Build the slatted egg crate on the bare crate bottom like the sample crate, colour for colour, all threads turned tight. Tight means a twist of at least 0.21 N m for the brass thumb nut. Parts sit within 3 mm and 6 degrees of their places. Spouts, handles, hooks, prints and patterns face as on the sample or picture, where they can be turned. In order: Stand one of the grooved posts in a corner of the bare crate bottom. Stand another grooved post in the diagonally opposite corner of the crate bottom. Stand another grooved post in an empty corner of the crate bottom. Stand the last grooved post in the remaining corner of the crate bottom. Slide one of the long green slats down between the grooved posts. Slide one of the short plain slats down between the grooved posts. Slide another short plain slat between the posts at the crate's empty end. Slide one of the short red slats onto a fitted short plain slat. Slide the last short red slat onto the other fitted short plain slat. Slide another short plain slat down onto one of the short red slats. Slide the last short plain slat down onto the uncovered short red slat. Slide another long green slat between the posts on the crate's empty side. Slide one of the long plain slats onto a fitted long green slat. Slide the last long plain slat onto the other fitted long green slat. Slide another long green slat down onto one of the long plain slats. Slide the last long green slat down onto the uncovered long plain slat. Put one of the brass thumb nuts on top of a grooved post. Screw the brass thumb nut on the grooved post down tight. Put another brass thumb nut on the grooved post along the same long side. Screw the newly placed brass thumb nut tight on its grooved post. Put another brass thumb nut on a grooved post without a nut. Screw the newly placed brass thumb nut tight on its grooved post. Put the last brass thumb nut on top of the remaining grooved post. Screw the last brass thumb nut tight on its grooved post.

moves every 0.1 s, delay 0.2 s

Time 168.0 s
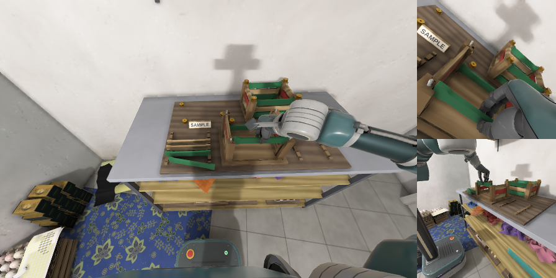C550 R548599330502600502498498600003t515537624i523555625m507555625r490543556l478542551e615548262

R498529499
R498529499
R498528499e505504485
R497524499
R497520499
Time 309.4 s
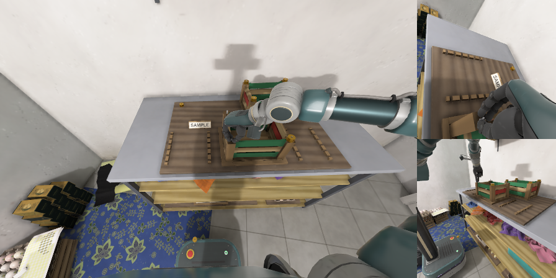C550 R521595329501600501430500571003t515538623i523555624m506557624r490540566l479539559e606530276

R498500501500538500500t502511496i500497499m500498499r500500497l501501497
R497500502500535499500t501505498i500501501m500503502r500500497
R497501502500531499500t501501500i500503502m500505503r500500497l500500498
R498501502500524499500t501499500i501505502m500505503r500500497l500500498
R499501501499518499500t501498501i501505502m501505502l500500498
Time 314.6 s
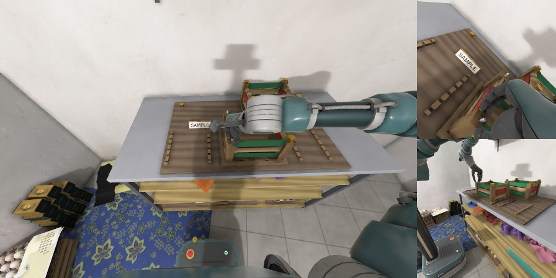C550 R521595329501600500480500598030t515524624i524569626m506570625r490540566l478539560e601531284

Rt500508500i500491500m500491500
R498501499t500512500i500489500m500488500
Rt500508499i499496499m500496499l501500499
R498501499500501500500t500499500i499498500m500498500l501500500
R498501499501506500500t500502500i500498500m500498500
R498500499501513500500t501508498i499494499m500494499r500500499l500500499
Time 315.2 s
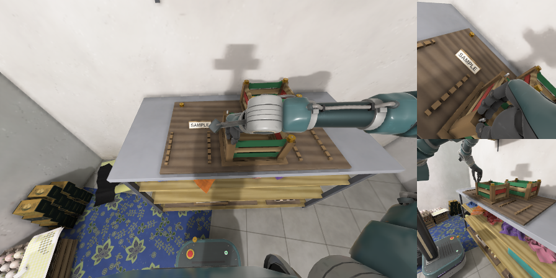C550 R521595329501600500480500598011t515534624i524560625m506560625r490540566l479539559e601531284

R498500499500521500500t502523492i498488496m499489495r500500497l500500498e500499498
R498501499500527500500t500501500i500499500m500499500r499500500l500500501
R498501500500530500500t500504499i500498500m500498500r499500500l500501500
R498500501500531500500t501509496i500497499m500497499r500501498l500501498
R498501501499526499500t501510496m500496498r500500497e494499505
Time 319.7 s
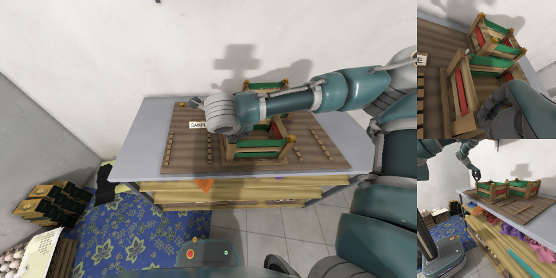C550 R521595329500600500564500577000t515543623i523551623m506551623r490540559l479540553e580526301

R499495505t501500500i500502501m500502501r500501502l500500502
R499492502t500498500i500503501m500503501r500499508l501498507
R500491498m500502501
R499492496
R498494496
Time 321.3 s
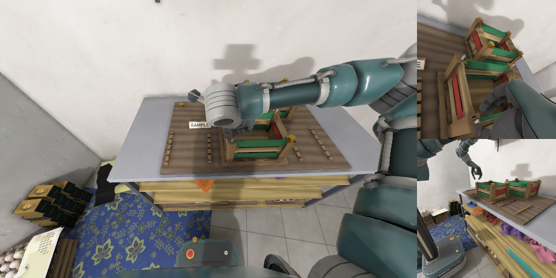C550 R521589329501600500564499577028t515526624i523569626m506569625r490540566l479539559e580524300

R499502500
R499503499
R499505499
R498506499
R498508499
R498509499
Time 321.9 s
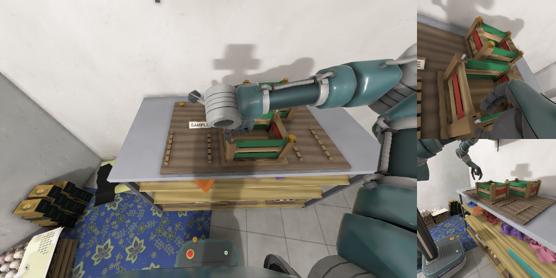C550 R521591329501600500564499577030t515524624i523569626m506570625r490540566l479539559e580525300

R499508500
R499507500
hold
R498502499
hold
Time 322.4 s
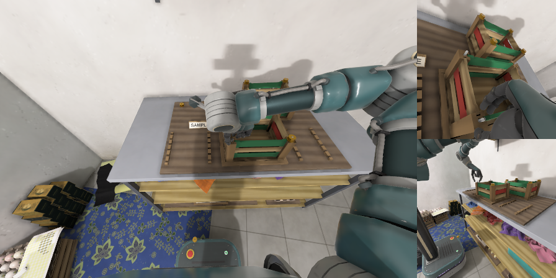C550 R521594329501600500564499577030t515524624i523569626m506570625r490540566l479539559e580527301

hold
R498492500t500497500i500503500m500503500
R499484500
R504477499t500497500e526491478
R512476499500499500500e535492471
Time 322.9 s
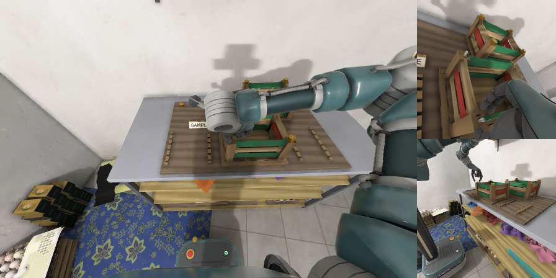C550 R521591329501600500564499577034t515523624i523572626m506572625r490540566l479539559e580525300

R529484498500498500500e550503460
R545494498500497500500e564515448
R553500498500496500500e565523440
R553501498500496500500e562528434
R551501498500496500500e554531431
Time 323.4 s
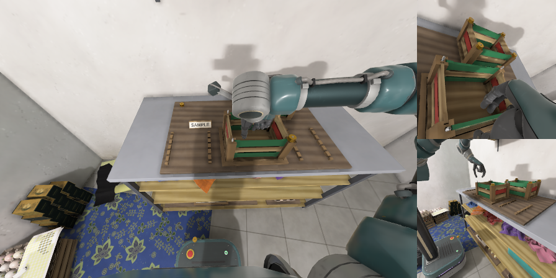C550 R540584329500600500560500580036t515521624i523572626m506573625r490540566l479539559e598525284

R551500498500496500500
R552500497500496499500
R553500497501496499500
R553500496501497500500
R552501494500497500500
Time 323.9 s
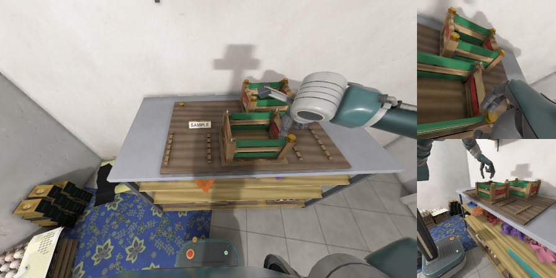C550 R569584328501600500554500584036t515521624i523572626m506573625r490540566l479539559e617539256

R547506487500499499500
R540512479500502499500
R528522470500506500500e499536443
R516532464500508500500e495534444
R509538463500509500500e492529444
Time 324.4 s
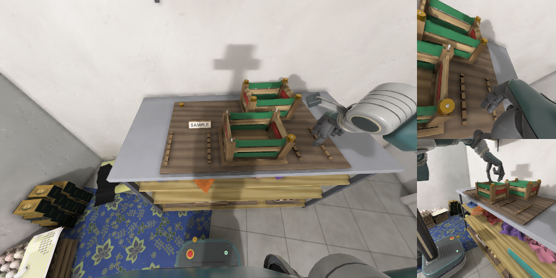C550 R593589319501600500555500583036t515521624i523572626m506573625r490540566l479539559e620554230

R507540463499509500500e488525447
R506540464499509500500e485523448
R504541465500508500500
R503542465500507500500
R502543466500506500500e478511452
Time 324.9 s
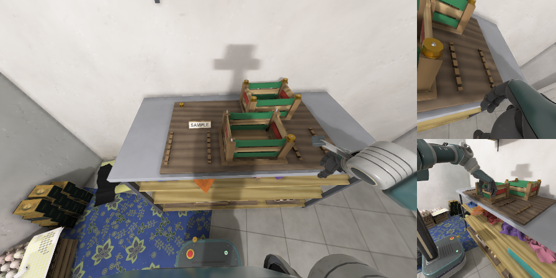C550 R598610299500600500568500573036t515521624i523572626m506573625r490540566l479539559e615565207

R499545469e478509458
R494546472499498499500e480505463
R485545474499491499500e482498469
R477542477500486500500e489487479
R472537481500484500500e496485488
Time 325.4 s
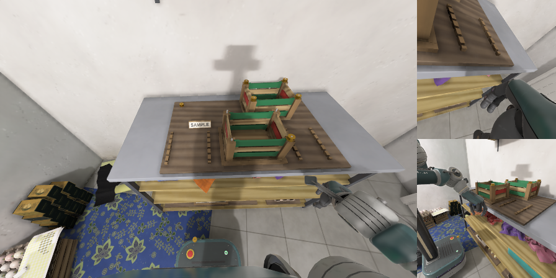C550 R597634283501600500567500574036t515521624i523572626m506573625r490540566l479539559e606568188

R472531484500483500500e505478503
R472527487499483499500e527457536
R470526488499483500500e538449565
R467528490499483501500e532467576
R464527489499482501500e520488573
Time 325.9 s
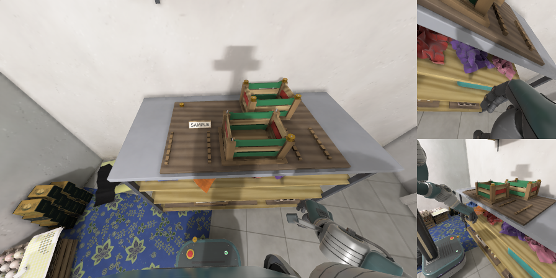C550 R583649274501600500542500591036t515521624i523572626m506573625r490540566l479539559e615553201

R462527488500481500500
R460528485499480500500
R459528487499480500500e497523546
R458527491500481500500e495529533
R457527490500481500500e492532522
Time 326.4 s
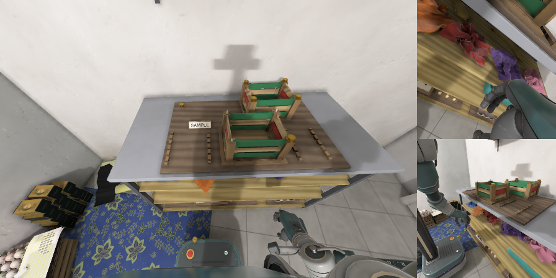C550 R564663266500600500507500600036t515521624i523572626m506573625r490540566l479539559e620558241

R455527490500481500500e490533516
R454529491500482500500e488536509
R453529492500484500500e486537503
R452529493500488501500e483537502
R452530495500492501500
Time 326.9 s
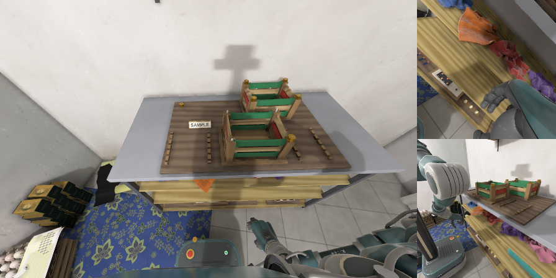C550 R540677261500600500474500597036t515521624i523572626m506573625r490540566l479539559e611583253

R453531497500495500500
R454531499
R453530499e468533507
R453530499e466531505
R453530500e466528503
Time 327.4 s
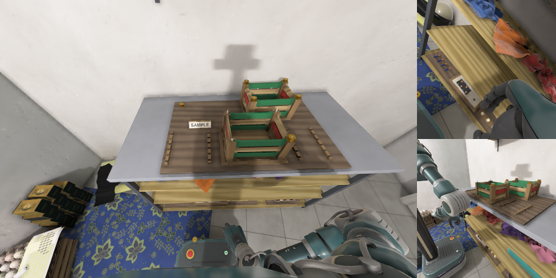C550 R515694259500600500466500594036t515521624i523572626m506573625r490540566l479539559e592608259

R453529501500501500500e465525501
R453528502e464522499
R453528503501501500500e463520498
R454526505501502500500e464517497
R458523506500502500500e468513497
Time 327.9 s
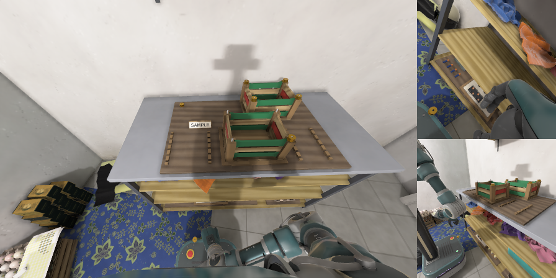C550 R490709260500600500467500595036t515521624i523572626m506573625r490540566l479539559e567624259

R465519506500502500500e474508497
R474514505500502500500e483505498
R483509503e493502499
R492504501
hold
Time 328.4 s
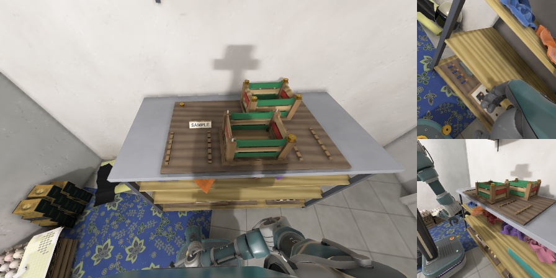C550 R474717263500600500471500596036t515521624i523572626m506573625r490540566l479539559e550630257

hold
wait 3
R500503501
hold
hold
hold
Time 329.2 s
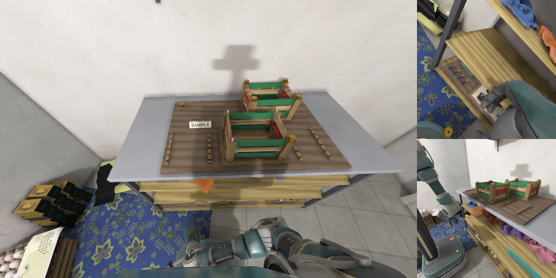C550 R474718263500600500471500596036t515521624i523572626m506573625r490540566l479539559e550630257

R499502499
R499507499e510503501
R499513499e510510501
R500520500e511516501
R500525500e510519501
R499528500e508520500
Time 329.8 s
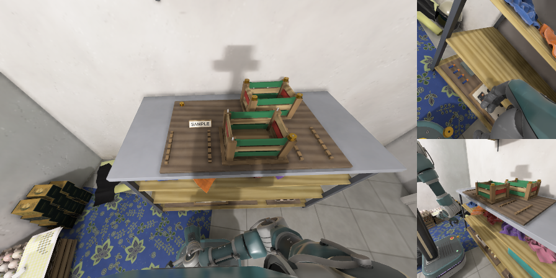C550 R473718263499600500470500596036t515521624i523572626m506573625r490540566l479539559e550631257

R499526499e508520500
R499523500e510519501
R500522500e510519501
R500521500e510519501
R500522500e510519501
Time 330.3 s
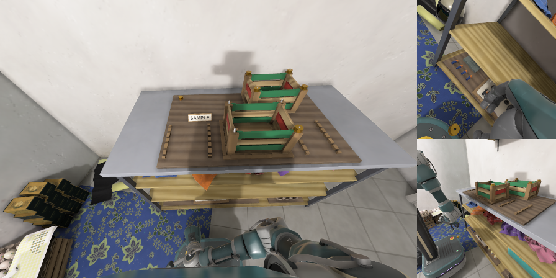C550 R474720263499600500470500596036t515521624i523572626m506573625r490540566l479539559e549631257

R499521500e509519502
R499522499e509519501
R499522500e509519501
R499522500e509519501
R499521500e509519502
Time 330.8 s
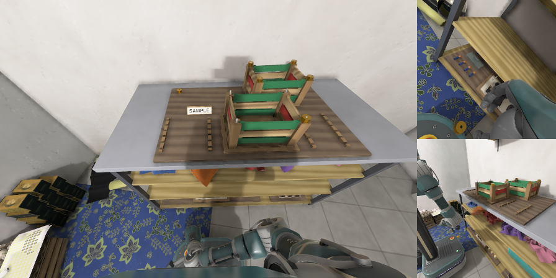C550 R474720263500600500470500596036t515521624i523572626m506573625r490540566l479539559e550631257

R500520499e510519502
R500515500e511517503
R499508500e510509503
R499503500
hold
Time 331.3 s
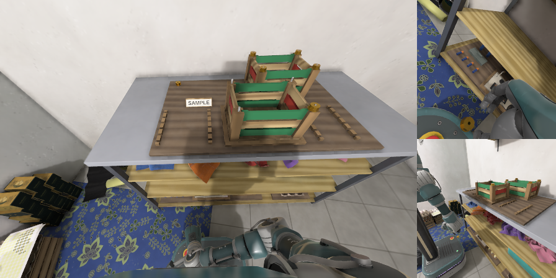C550 R474718263499600500471500596036t515521624i523572626m506573625r490540566l479539559e551630257

hold
hold
R499508500
R499514500
R499519500
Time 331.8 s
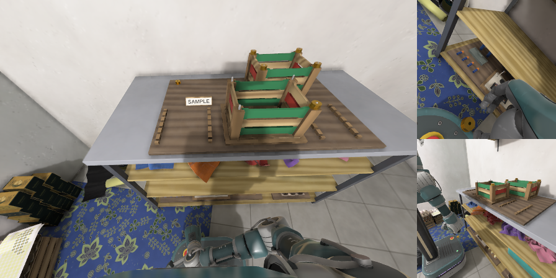C550 R474719263500600500470500596036t515521624i523572626m506573625r490540566l479539559e550630257

R499521501
R499521501
R499519500500501501500
R500515500e499501499
R500511500501500500500e500500502
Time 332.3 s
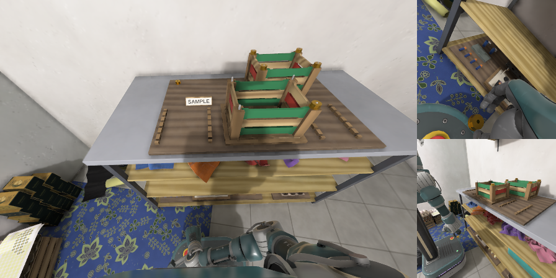C550 R474729264499600500471500596036t515521624i523572626m506573625r490540566l479539559e546631254

R499506500e503499502
R500503500e506499501
Re508499501
hold
Rt500503500i500497500m500497500
Rt500505500i500494500m500495500
R500502500m500495500
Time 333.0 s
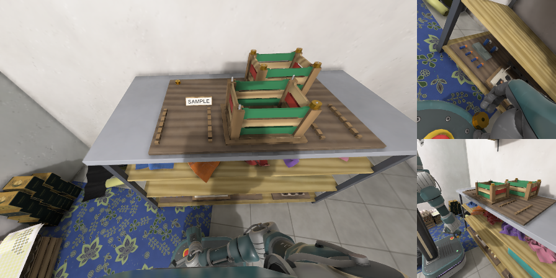C550 R474731264499600501471499596036t515521624i523572626m506573625r490540566l479539559e544632254

Rt500504500i500494500m500495500
Rt500504500i500494500m500495500
Ri500494500m500495500
Rt500504500i500499500m500495500
Rt500499500m500495500
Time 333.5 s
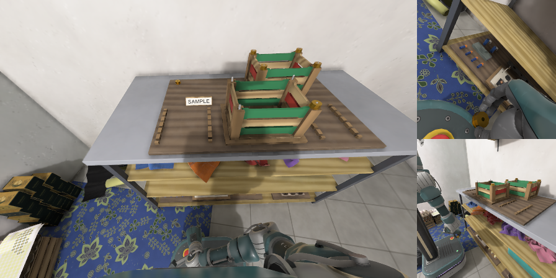C550 R474731264499600501471499596022t515527624i524564626m506565625r490540566l479539559e544632254

Rt500501500i500497499m500499500
Rt500506499i500494499m500498499r500500499l500500499
Rt501508498r500500497l500500497
hold
Rt501508498i499495498m500497498r500500497
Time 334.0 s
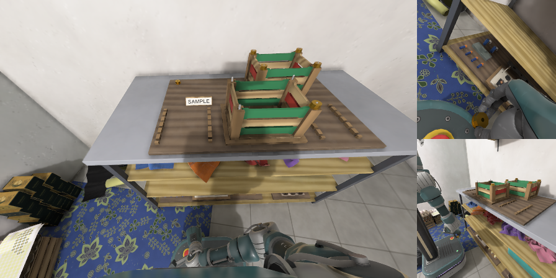C550 R474731264499600501471499596020t515527625i524563626m506562626r490540565l479539558e544632254

Ri499494498r500500497l501500498
Rm500497499l501501498
R499500500r499500497l500501498
R499499500r499501498l500501498
R500498501t501508498
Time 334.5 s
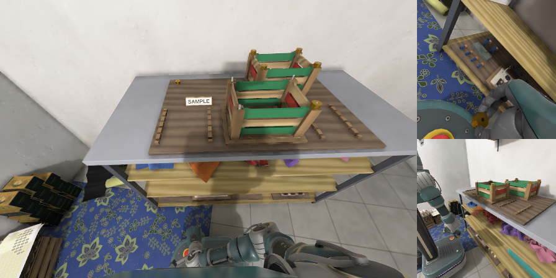C550 R474731264499600501471499596019t515528624i524562626m507561625r490540560l479540555e544632254

R500497500t501509498r500501498l500501498
R500497500r500501498
R499498500
R499499500r500501499
Rt502509498r500501499
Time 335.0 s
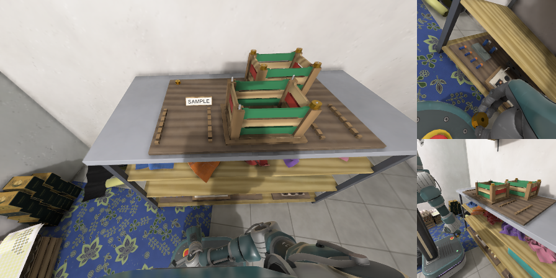C550 R474729264499600501471499596019t515528624i524562626m507561625r490542558l478541552e545631254

Rt502510498i499493499m499496499l500501499
hold
Ri498493498r500501499
hold
hold
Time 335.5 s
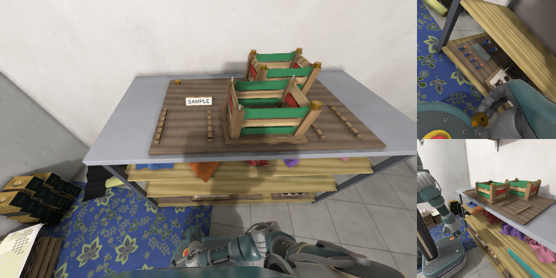C550 R474729264499600501471499596018t515528624i525562626m506561625r490543557l478542551e545631254

hold
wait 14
Rt500510498m501498499
hold
hold
hold
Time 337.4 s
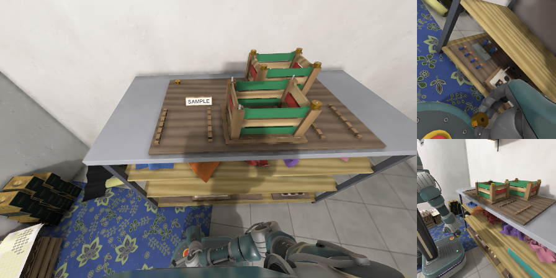C550 R474729264499600501471499596019t515528625i524562626m506561625r490543556l478542551e545631254

hold
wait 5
Rt502510497
hold
hold
hold
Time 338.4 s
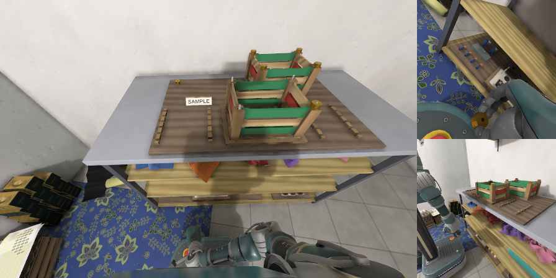C550 R474729264499600501471499596019t514528624i524562626m507561625r490543556l478542551e545631254

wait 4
R500498500e508495502
R500493500e508490502
R499487500e507484502
R499482500e508480502
R499477500e510478502
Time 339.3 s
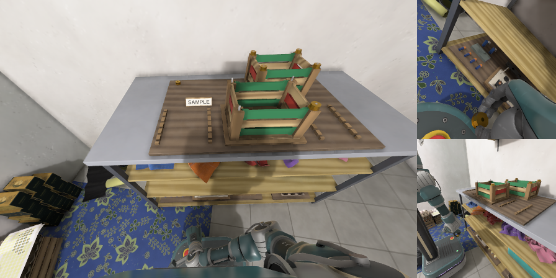C550 R474729264499600501471499596019t515528624i524562626m507561625r490543556l478542551e545630254

R500475500e512477503
R499477500t503510498m499497498e510477502
R500481500e508478501
R499481499e508478501
R499480499e509478502
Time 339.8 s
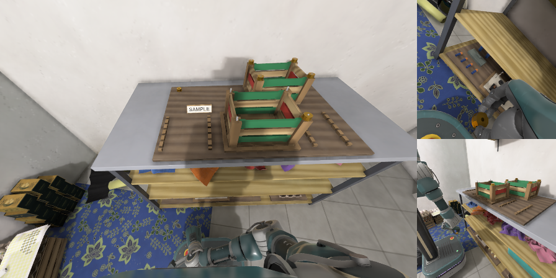C550 R474727264499600501471499596019t515528624i524562626m506561625r490543556l478542551e546630255

R499482500e508478501
R500482500e509478501
R499481500e509478502
R499482500e509478502
R499482500t500510498m501498500e509478501
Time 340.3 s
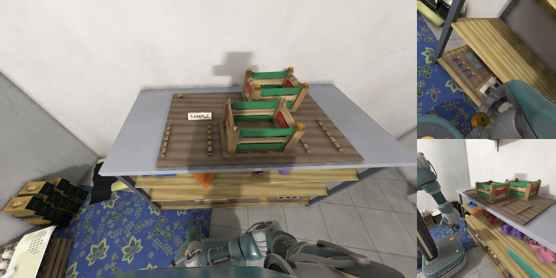C550 R474727264499600501471499596019t516528624i524563626m506561625r490543556l478542551e545630255

R500481499e510478501
R500481500e510478502
R499482500e509478502
R499481500e509478502
R499481499e510478501
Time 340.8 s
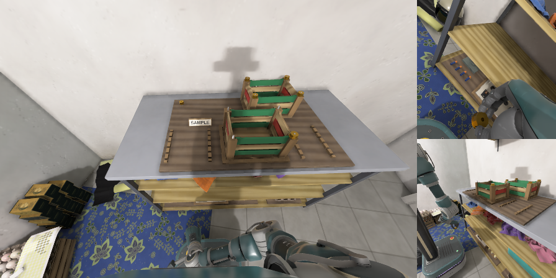C550 R474727264499600501471499596019t515528625i524563626m507561625r490543556l478542551e545630255

R499484500e508478501
R499490500e506481500
R499496500e507489501
Re510496501
hold
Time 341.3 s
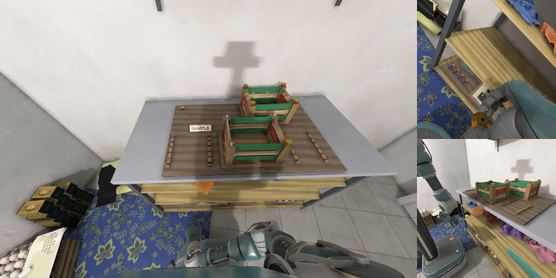C550 R473729264499600501471499596019t515528625i524563626m507561625r490543556l478542551e543631254

hold
R502496500500498500500
R505491500499496500500
R507488500499495499500
R507486501500494499500
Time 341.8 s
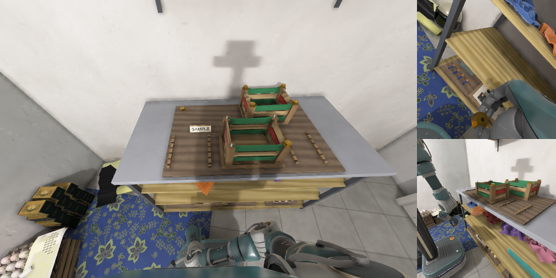C550 R474728264499600500469499595019t515528625i524563626m507561625r490543556l478542551e547631256

R509482501500493500500
R511477501500492500500e535486518
R513472503500490500500e537482521
R513468504500488500500t502510497e539478522
R513463505500486500500e540474522
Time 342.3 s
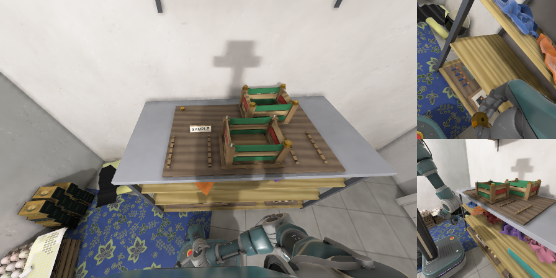C550 R479717264499600500457500590019t515528625i524563626m507561625r490543556l478542551e558625263

R512459506500486500500e540470523
R511455507500485500500e539467524
R508453507500485500500e536464525
R504451508500486500500e532462524
R500451509500486500500e527461523
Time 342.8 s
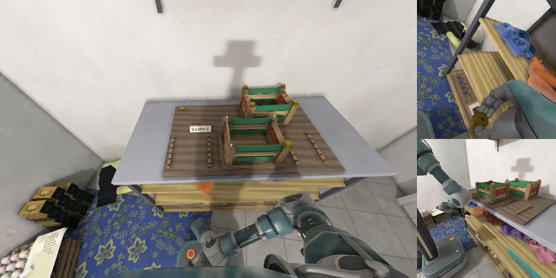C550 R487695268499600500435500576019t515528624i524563626m507561625r490543556l478542551e573612277

R497451511500486500500e524460523
R495451512500487500500e521458523
R493451513499488500500e518456523
R492452514499488500500e516453521
R491453516500488500500e514449520
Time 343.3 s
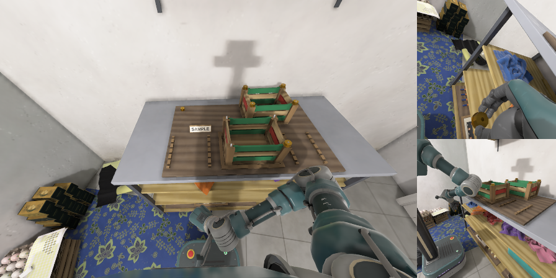C550 R487668273499600500418499557019t515528624i524563626m507561625r490543556l478542551e578593292

R490454517500489500500e513446518
R489455519500490500500e512444515
R488455522500491500500
R487458526
R486462529
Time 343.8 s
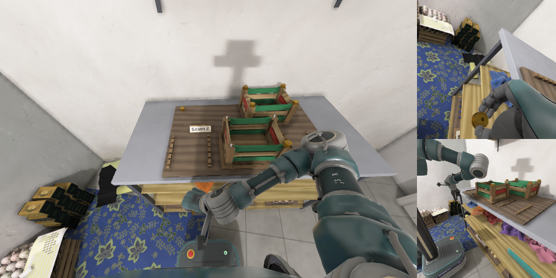C550 R483643283499600500408499539019t515528624i524563626m507561625r490543556l478542551e575567305

R486470531500507499500e508463499
R486476532500514499500e509475498
R487482531500518500500e509488496
R489487528500519500500e510495496
R491491528501520500500e508497497
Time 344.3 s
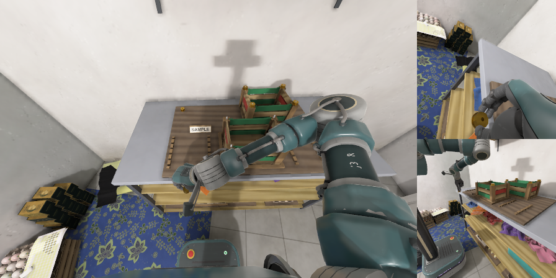C550 R476625299500600500413500548019t515528624i524563626m507561625r490543556l478542551e569550310

R493495530500520500500e508499496
R496497535500519500500
R500501540501519499500
R503504541501518499500
R504504541500517500500
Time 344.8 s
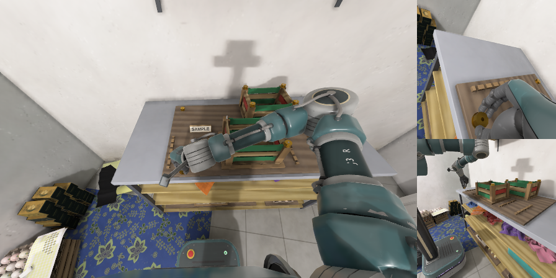C550 R473621317500600500436500576019t515528624i524563626m507561625r490543556l478542551e564551312

R504505538500515500500e513501495
R504507535501513500500t502510498m499496498e514501495
R503510528501510500500e514505495
R503513521500507500500e513507495
R501517513e513508495
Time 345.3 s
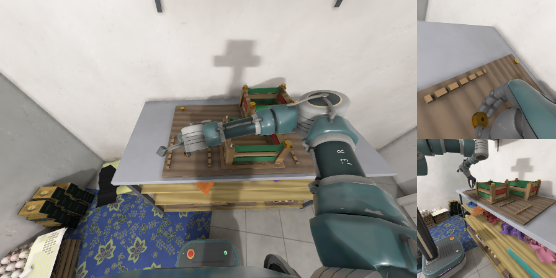C550 R476625338500600500460500592019t515528624i524563626m506561625r490543556l478542551e562554312

R499516506501501500500
R498515501
R498511499
R499506499m500498499
hold
